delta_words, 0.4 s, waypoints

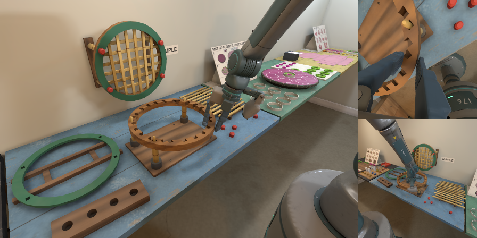R 141 399 568, -22 97 6, 93 23 -27, 32. Base. Camera 516, 0 54 84, 100 0 0

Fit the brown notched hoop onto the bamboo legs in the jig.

R left 3 up 2 tipleft 1 close 10
